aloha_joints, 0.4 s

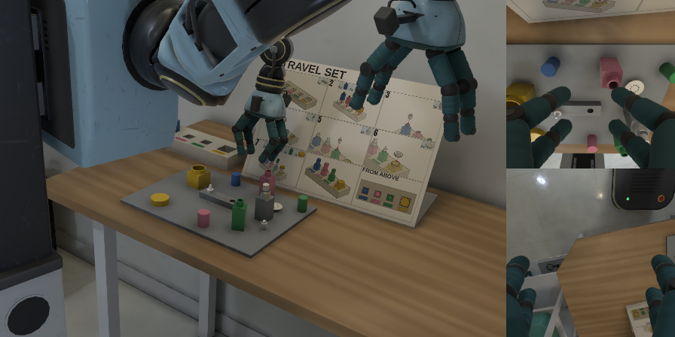R joints 50 130 -28 130 127 -94 -75, 260 -399 1137, 0 0 -100, 0 100 0, 112, tips 19 -66 131, 19 66 131, -19 66 131, -19 -66 131. L joints 81 22 -96 77 -85 84 -25, 479 75 869, -20 -3 -98, 20 -98 -1, 37, tips 19 27 131, 19 -27 131, -19 -27 131, -19 27 131. Torso joints 705. Base. Camera -348 -750 1350, 64 65 -41, 73 -68 6
[1.411, 0.388, -1.681, 1.341, -1.492, 1.458, -0.431, 0.34, 0.019, 0.027, 0.131, 0.019, -0.027, 0.131, -0.019, -0.027, 0.131, -0.019, 0.027, 0.131, 0.871, 2.262, -0.488, 2.270, 2.215, -1.646, -1.300, 1.00, 0.019, -0.066, 0.131, 0.019, 0.066, 0.131, -0.019, 0.066, 0.131, -0.019, -0.066, 0.131, 0.705, 0.000, 0.000, 0.000]

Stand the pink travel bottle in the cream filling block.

[1.400, 0.313, -1.678, 1.301, -1.499, 1.445, -0.396, 0.33, 0.019, 0.027, 0.131, 0.019, -0.027, 0.131, -0.019, -0.027, 0.131, -0.019, 0.027, 0.131, 0.871, 2.262, -0.488, 2.270, 2.216, -1.646, -1.300, 1.00, 0.019, -0.066, 0.131, 0.019, 0.066, 0.131, -0.019, 0.066, 0.131, -0.019, -0.066, 0.131, 0.705, 0.000, 0.000, 0.000]
